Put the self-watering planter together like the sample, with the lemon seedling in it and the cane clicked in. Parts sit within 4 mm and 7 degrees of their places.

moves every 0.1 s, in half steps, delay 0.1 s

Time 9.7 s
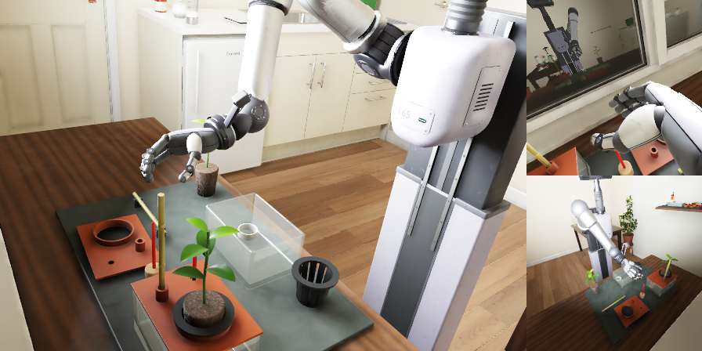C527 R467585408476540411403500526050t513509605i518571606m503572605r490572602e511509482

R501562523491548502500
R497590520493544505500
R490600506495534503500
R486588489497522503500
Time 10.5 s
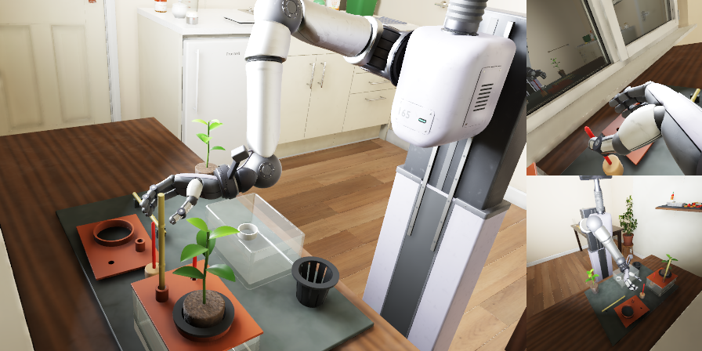C527 R463604410450535421415500553052t513507605i518572606m503572605r490572602e508527468

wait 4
R502496498
hold
hold
hold
Rt506500500i500492500m500491500r500491500
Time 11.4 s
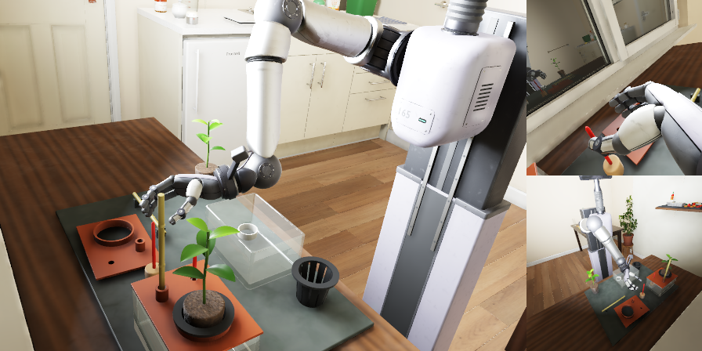C527 R463604410450535421415500553052t513507605i518572606m503572605r490572602e508527468

Ri501490501m499490502r499489501
Ri501483498m500484496r499484497
Ri500483497m500484495r500484496
Ri499484496m501484494r501484495
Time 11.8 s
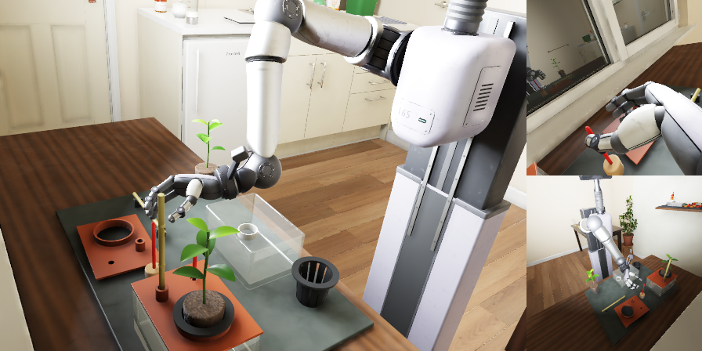C527 R463604410450535421415500553036t518507605i518555604m503556603r489556600e508527468

Ri499485494m501487495r501485494
Ri499486494m501488495r502486492
Ri499487494m500488494r502487491
Rr502488490
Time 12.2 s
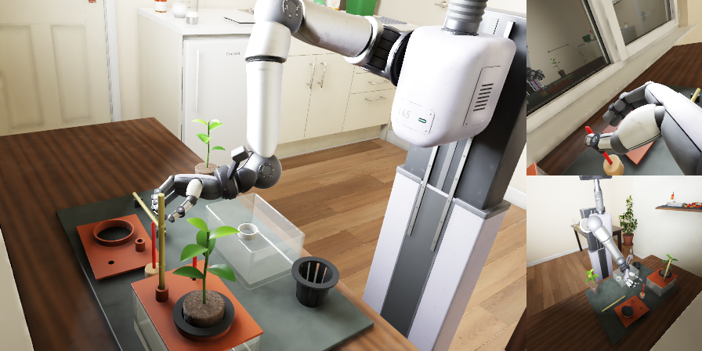C527 R463604410450535421415500553019t519507605i517537598m505540597r491538592e508527468

Ri500496498r501489490
Rr501490489
Rr501491488
Rr501494490
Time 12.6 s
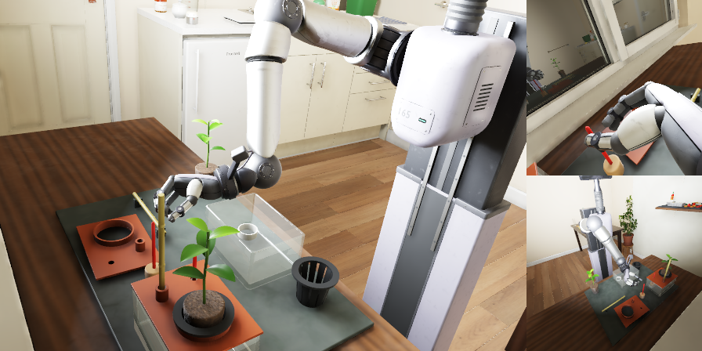C527 R463604410450535421415500553014t519507605i517532595m504536595r492526580e508527468

Rr501497492
R495502493500502500500t500499500r500499497
R482508479r500500498
R472514469r500500499
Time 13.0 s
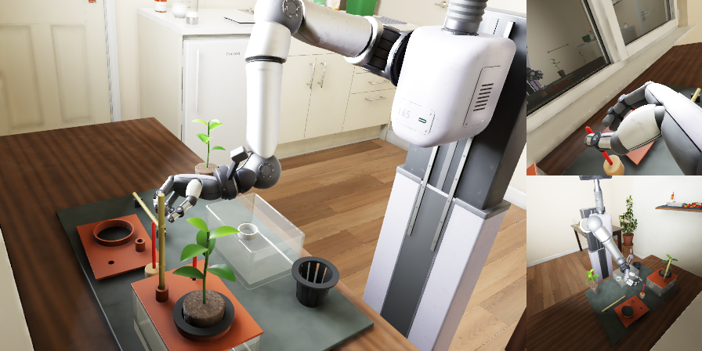C527 R463604409450535421416500554014t519507605i517532595m504536595r493522571e508527468

R471514465t500499500
R478510470r500500499
R488504481r500500499
Rr500500499
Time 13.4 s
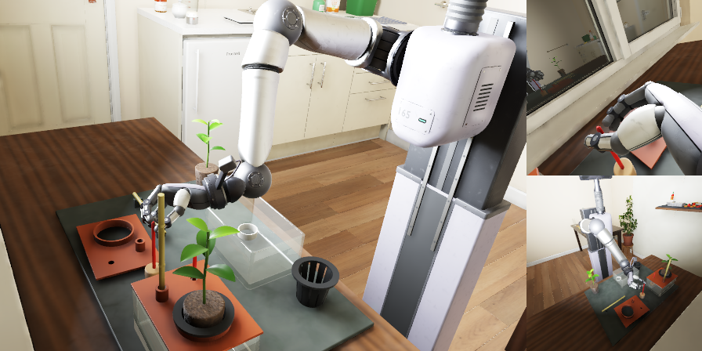C527 R458607404449535421416500554015t519506605i517533595m504536595r493522570e508532465

Rt500499500r500500499
Rr500500499
Rr500500499
Rr500500499
R504498499r500500499
R507498497r500500499
hold
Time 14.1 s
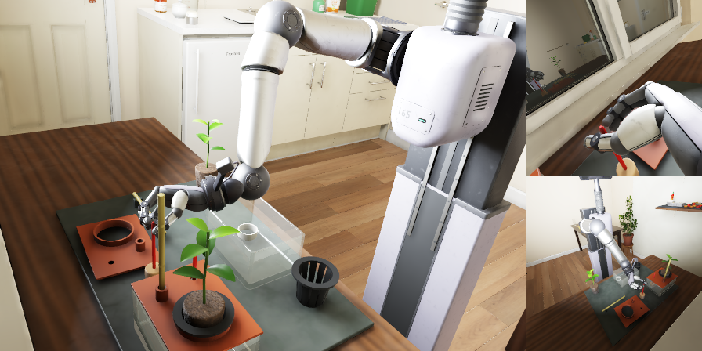C527 R458607403449535421416500554016t519505605i517533595m504536595r493522568e508532465

Rr500500499
R504498499
hold
Rr500500499
R502498498
Rt498507500
Rr500501499
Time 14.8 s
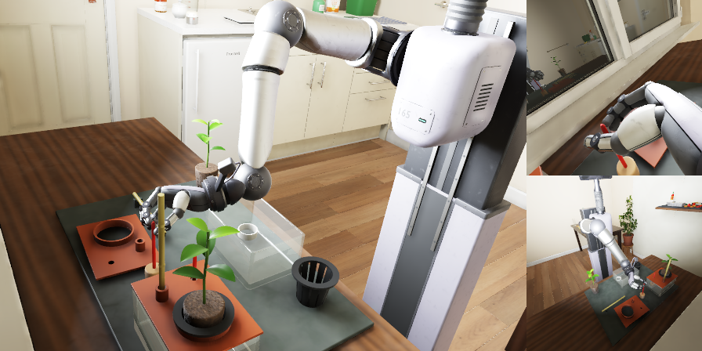C527 R459607403449535421416500554016t518506605i517533595m504536595r493522567e508532464

Rt498507500
Rt500505500
Rt500505500r500500499
Rt500504500
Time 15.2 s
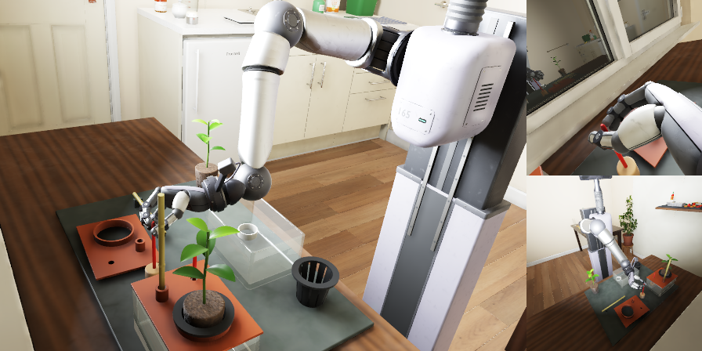C527 R459607403449535421416500554008t517513605i517533595m504536595r493523566e508532464

Rt500504500r500500499
Rt500504500
Rt501504500r500501499
Rt501504500
hold
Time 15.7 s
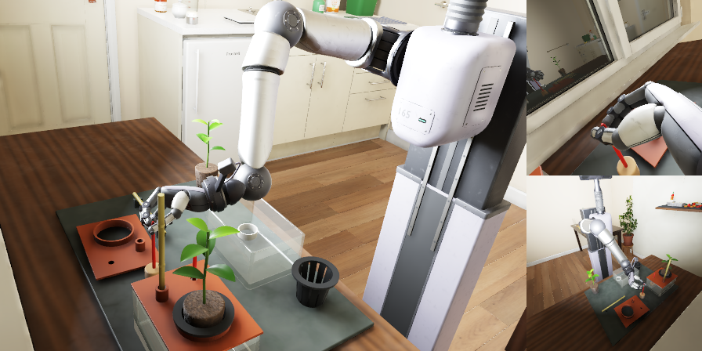C527 R459607403449535421416500554003t517519605i517533596m504536595r493524564e508532464

Rt501503500i500501500r500500499
hold
Rr500500499
R502494500t501502500
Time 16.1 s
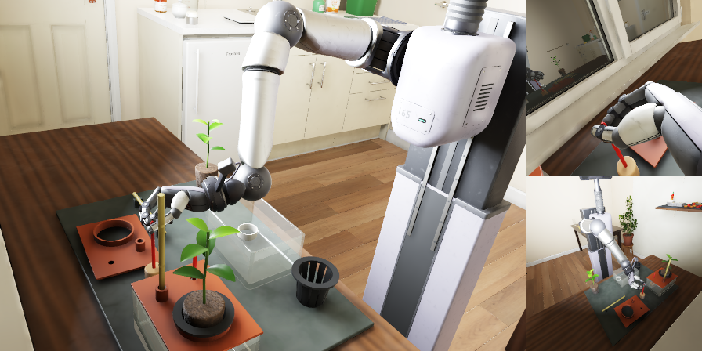C527 R459607403449535421416500554002t518520605i517534596m504536594r493524563e508532464

R505466503r500500499
R509434506500502502500
R519404515500506502500e514418522
R530386523500508500500e522402530
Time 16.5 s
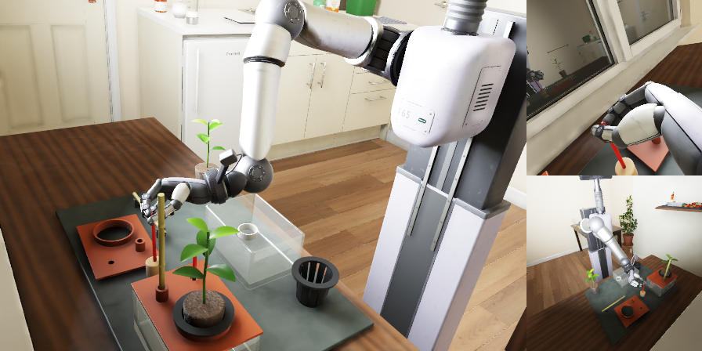C527 R460599404448534421416500555002t518520605i517534596m504536594r493524562e509526466

R545384537500514500500
R558390550500518500500
R574406562500524500500
R584422571500530500500
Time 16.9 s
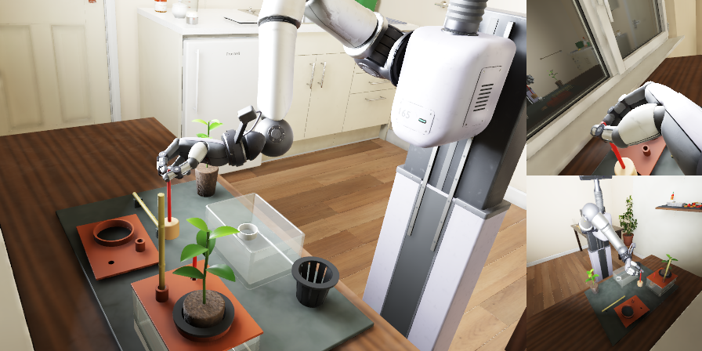C527 R467581411442534426422500562002t518520605i517534596m504536594r493524562e514510472

R593448579500536500500
R598470584500542500500
R601490587502542502500
R601504587502542502500
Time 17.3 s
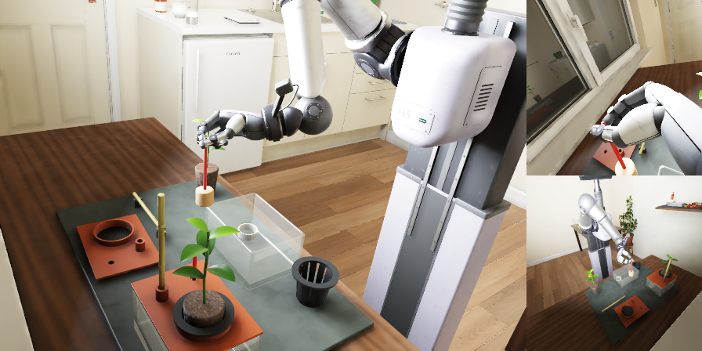C527 R482575425428534440436501577002t518520605i517534596m504536594r493524562e518503474

R600518584502536502500e527498453
R592530581500530500500e544494434
R575538566500522500500e543502430
R553540547500516500500e535514436
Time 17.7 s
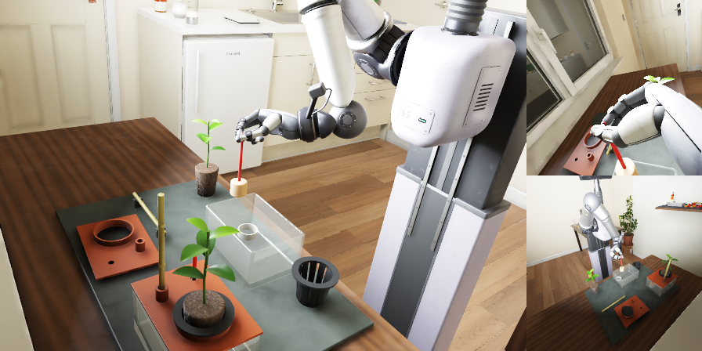C527 R496579438418534453450500587002t518520605i517534596m504536594r493524562e523502466

R531532528
hold
R505508505500502500500
hold
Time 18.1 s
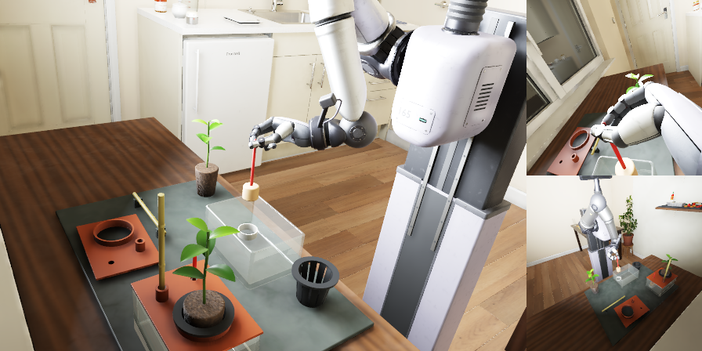C527 R500583442417534456454500589002t518520605i517534596m504536594r493524562e525504461

hold
R502500498
R503510497502500500500
R505530495508500502500
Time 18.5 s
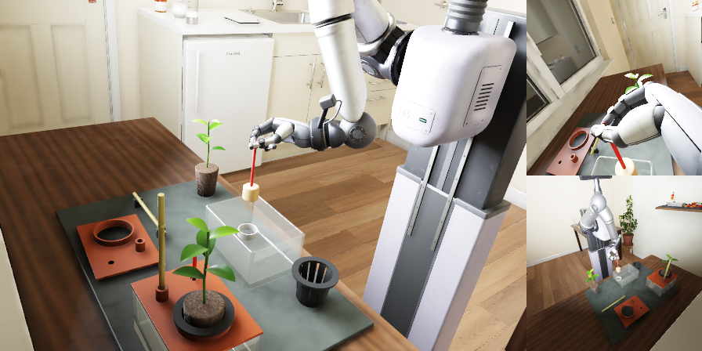C527 R500583442417534457454500589002t518520605i517534596m504536594r493524562e525504460

R506548493510500502500
R505558495
R503558497505500503500
R502552498
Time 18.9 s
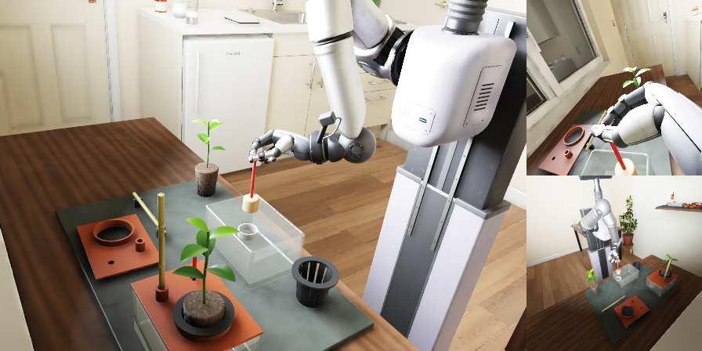C527 R500590441416535458454496589002t518520605i517534596m504536594r493524562e525510455

R502542500
R502536498
R502526500
hold
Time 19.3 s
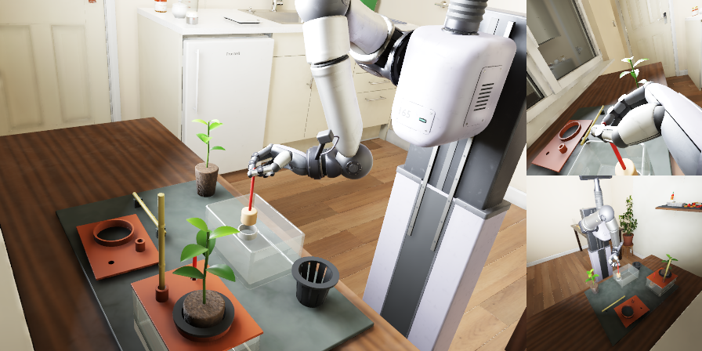C527 R501598441416535459454495589002t518520605i517534596m504536594r493524562e525519450

R502506500
hold
hold
R500500500500500498500
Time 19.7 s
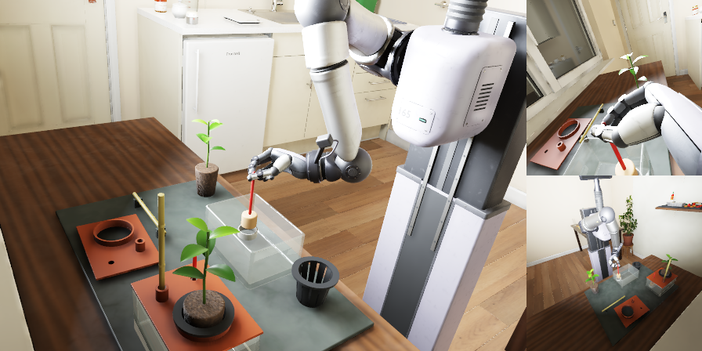C527 R501599441416535459454495589002t518520605i517534596m504536594r493524562e525520450

hold
R500500500
R500502500
R500506500
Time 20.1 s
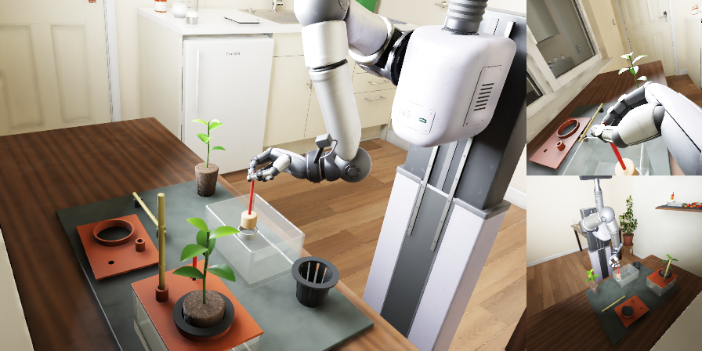C527 R500599441416536459454495589002t518520605i517534596m504536594r493524562e524520450

R500514500
R502518500
R502520500
R502522500
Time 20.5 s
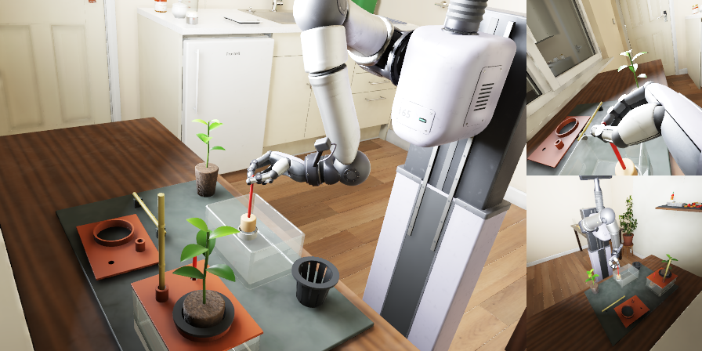C527 R500602441416536459454495589002t518520605i517534596m504536594r493524562e524522449

R500520498
R502514498
hold
R502502500
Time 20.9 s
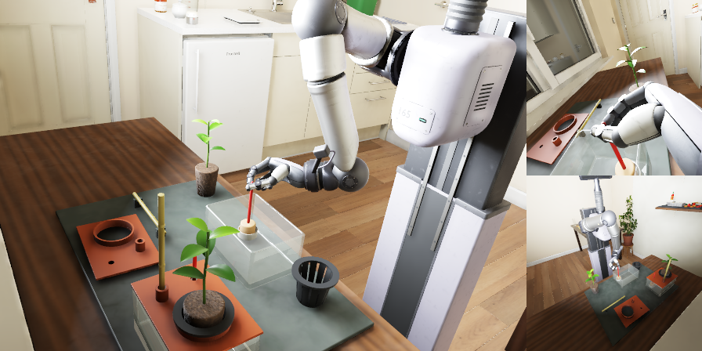C527 R500605441416535459454495589002t518520605i517534596m504536594r493524562e524525448

hold
hold
hold
Rt501502500r500501499
Rt500498500i500507505m500502501
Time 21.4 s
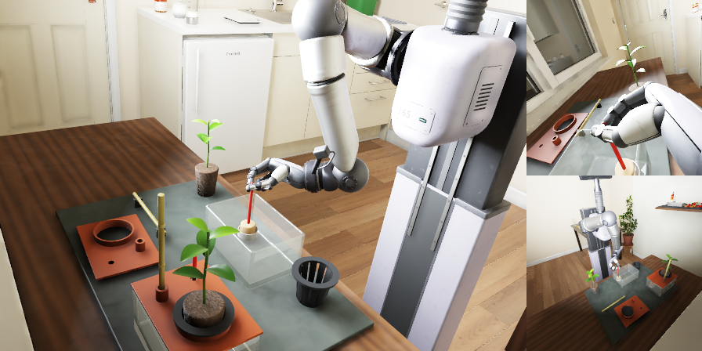C527 R500605441416536459454495589002t519520605i517534596m504536594r493524562e524525448

Rt498489501i502524511m503513507r500502498
Rt496477500i503543511m504530511r499504498
Rt495473498i503541505m502541509r499507495
Rt496479497i501530499m501535505r499506497
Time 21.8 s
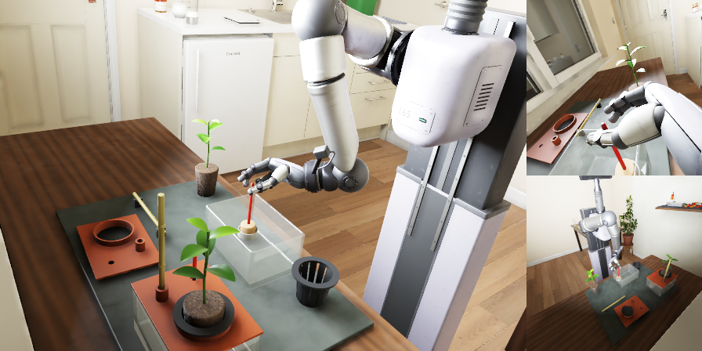C527 R500605441416536459454495589054t515501606i520573608m508562605r492528559e524525448

Ri500517496m500526500r500504499
Rm498515499r500503499
hold
hold
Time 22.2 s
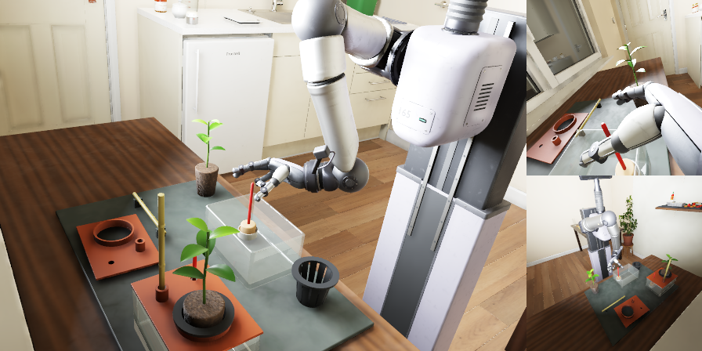C527 R500605441416536459454495589081t513490603i520588605m507588606r492533556e524525448

R490466498503496495500
R477438495506490491500
R455434492512480484500
R439452490518470477500
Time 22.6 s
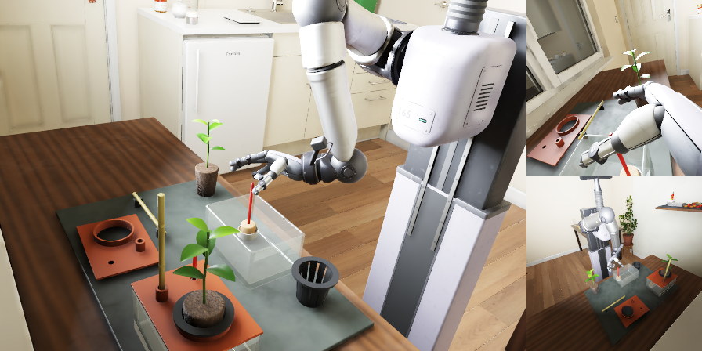C527 R497598440420540456450494586081t513490603i520589604m505590605r492534556e524516453

R428476490520466474500
R427492489523464472500
R429498488525462473500
R433500487526462475500
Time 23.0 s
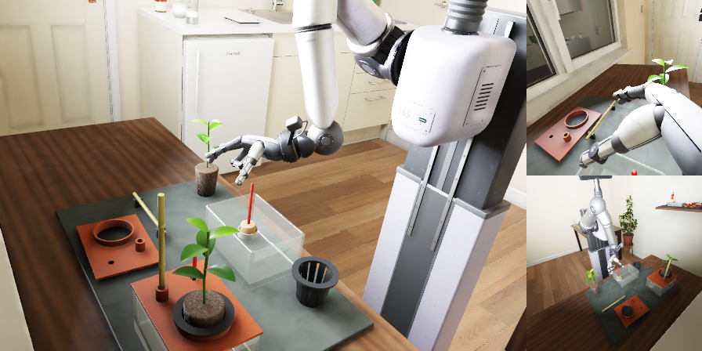C527 R486596438436557448433493574081t513490603i520589604m505590605r492534556e522505464

R437500488528462476500
R439498488528462478500
R441498489530462478500
R443496489530464478500
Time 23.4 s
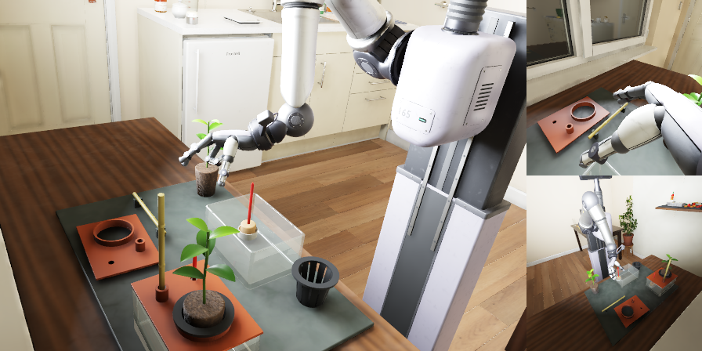C527 R476597436456572447418493557081t513490603i520590604m505590605r492534556e521500472

R445496487531464480500
R448496486531464480500
R448498486533462483500
R446498486534462485500
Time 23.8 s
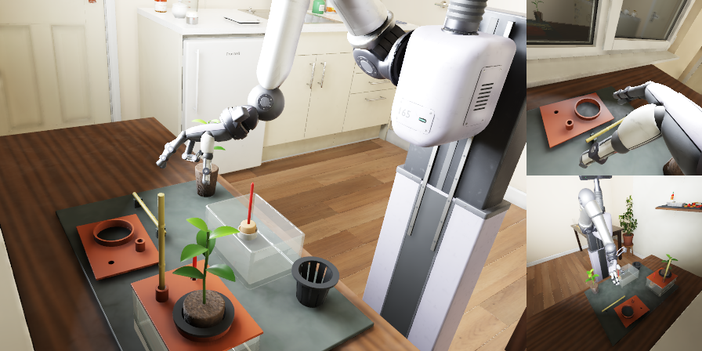C527 R469597435473584452409494541081t513490603i520590604m505590605r492534556e522498474

R446502486534464485500
R444506485536464488500
R440512482535464490500
R437520481535464490500
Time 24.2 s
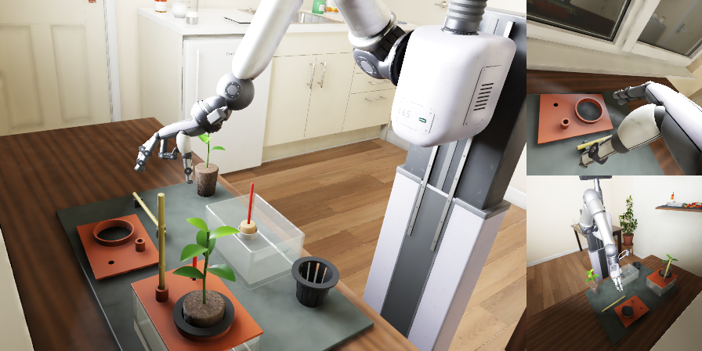C527 R460598433489593466402496520081t513490603i520590604m505590605r492534556e525498469

R431532480537464492500
R425544477536464494500
R419566475538466496500
R418582475535468498500
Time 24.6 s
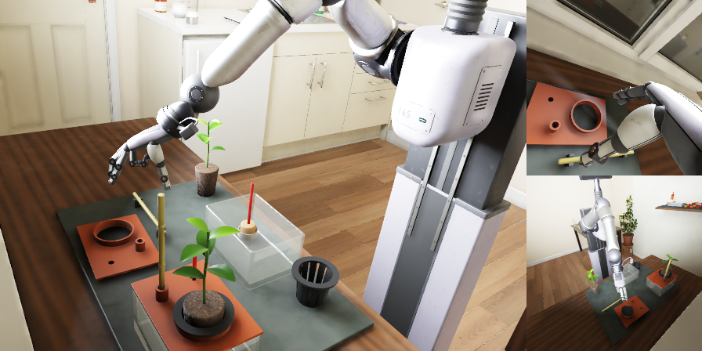C527 R446606431499599487400499498081t513490603i520590604m505590605r492534556e525514452

R433588478529474500500
R455580483518482500500
R478556491510490502500
hold
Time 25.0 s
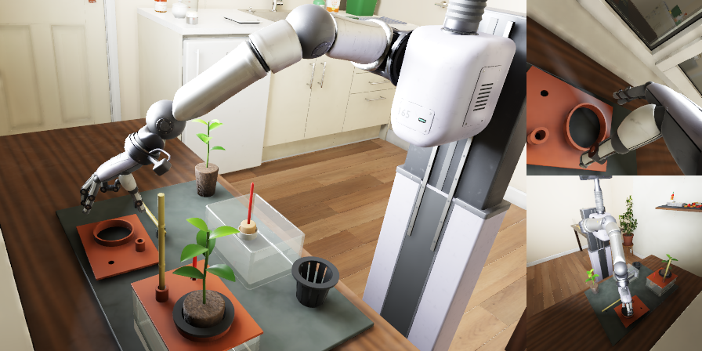C527 R437619428501600500401501485081t513490603i520590604m505590605r492534556e520534448

hold
hold
R502500500500500500500
hold
hold
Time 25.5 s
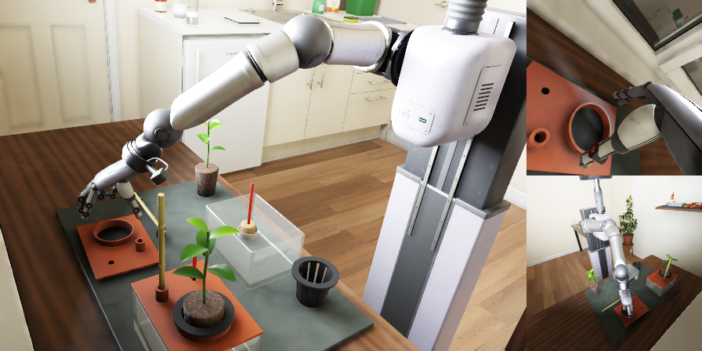C527 R437620428500600501401500485081t513490603i520590604m505590605r492534556e520535448

R503518503
R503538505
R503550505
R503548503
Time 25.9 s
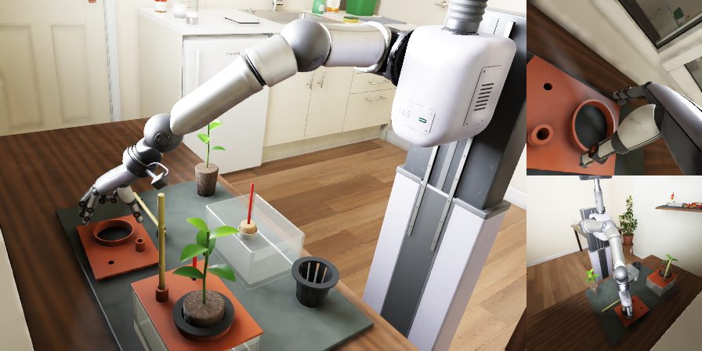C527 R437625428500600501401500485081t513490603i520590604m505590605r492534556e519539449

R504534501
hold
hold
hold
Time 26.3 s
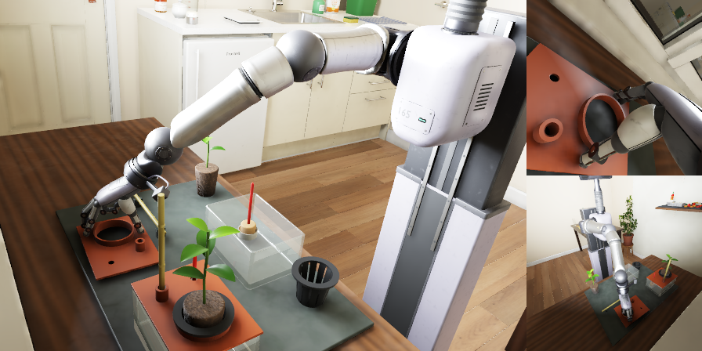C527 R437630428500600500401500485081t513490603i520590604m505590605r492534556e518542449

hold
Rt500509501i500495501m500495500
hold
Ri500494501m500495500
Rt499500500i500494500m500495500
Rm500495500
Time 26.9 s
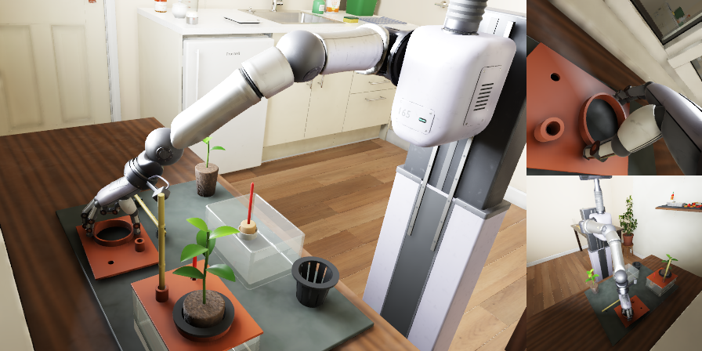C527 R437630429500600500401500485075t513497604i520583605m505586605r492534556e518542449

Ri500501500m500495500
Rm500495500
Rm500494500
Rm500495500
Rt500512502i500494501r500500499
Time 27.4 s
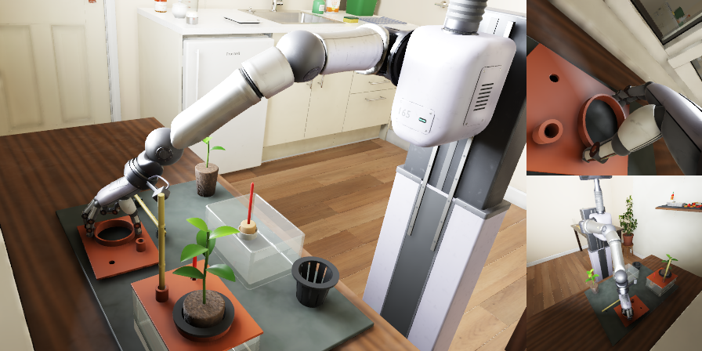C527 R437630428500600501401500485075t512494604i520584605m505579605r492534556e518542449

Rt501525502i500488502m500491500r500500497
Rt502534499i499484501m500486499
Rm500485499
Rt501530499m500484499r500500498
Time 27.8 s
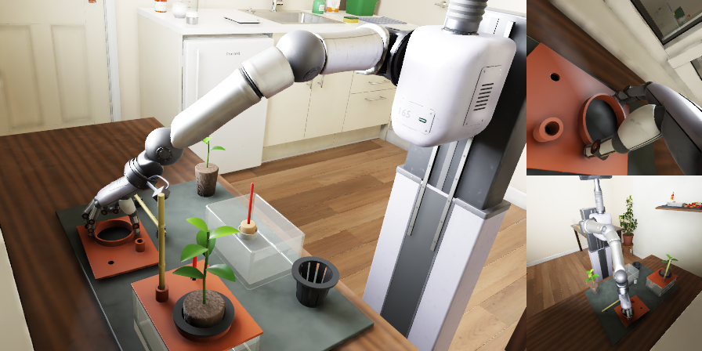C527 R437630429500600501401500485069t513499605i520581606m505580605r492534553e518542449

R502480500498498500500t501529499r500500498
R502444500498496500500r500500498
R502408500500486500500
R504380499500474500500r500500498
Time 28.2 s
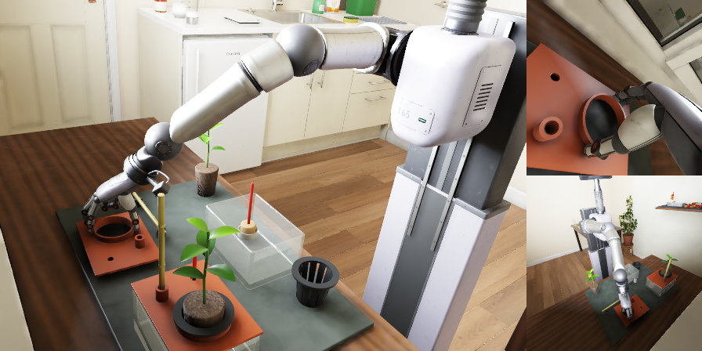C527 R437625429500600500401500483068t513499605i520581606m505579605r492534551e518539450

R506378499500462500500
R507390497500454500500
R509408498500450500500r500501498
R509422498500450500500
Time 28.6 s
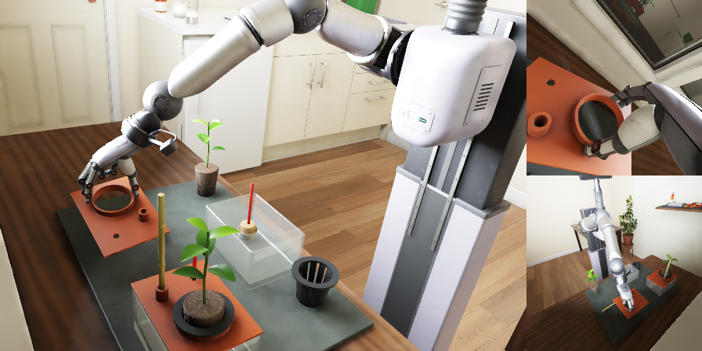C527 R437607429500600500407500464067t512499605i520580606m505578605r492534549e516522457

R511434496498450500500
R515444497498450500500
R521454497498450500500i499485501r499501499
R528460496500448500500
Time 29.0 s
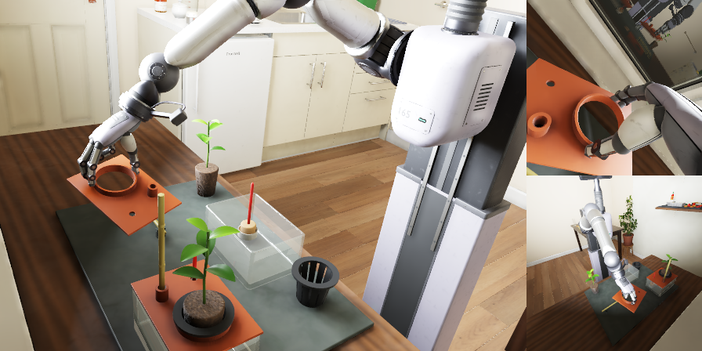C527 R439597428500600500423500437067t512499605i520580606m505578605r492535548e512512472

R534464495500448500500
R538470494500450500500
R543472493500450500500
R547478492500450498500
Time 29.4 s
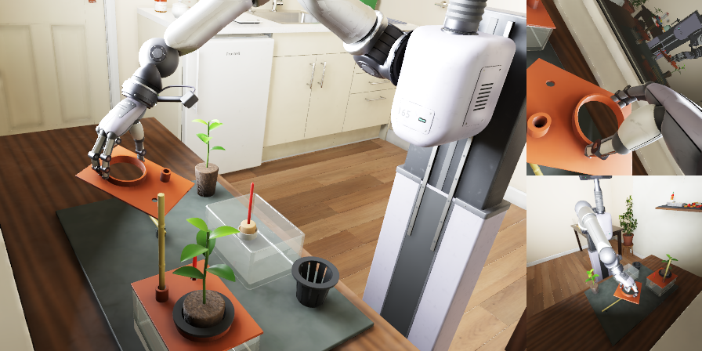C527 R445592428500600500444500417067t512499605i520580606m505578605r491536547e510509481

R549480493500450498500
R553484492500450498500
R555484492500450500500
R557486493498448500500
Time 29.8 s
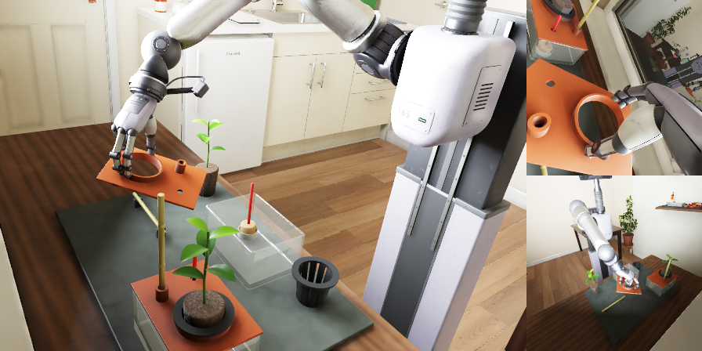C527 R453589426500600501469501405067t512499605i520580606m505578605r491536547e510508487

R560488491498450500500
R561490492500450500500
R563492492500450500500e502496511
R566492490500450500500
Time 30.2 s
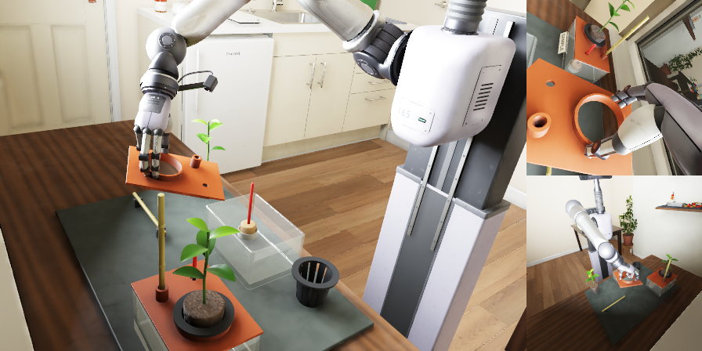C527 R461588425500600500493500400067t512499605i520580606m505578605r491536547e509508490

R568494491500450498500
R568496491500450498500
R568498491500450498500
R568498489500448500500
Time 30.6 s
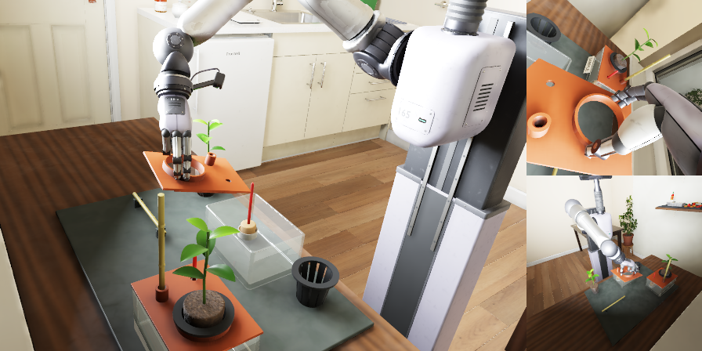C527 R471587424500600500521500402067t512499605i520580606m505578605r491536547e509508491

R568498489500448500500
R568498491500450500500
R566498490500450500500t503528499i497485501m500487499r500501500
R563498492500450500500
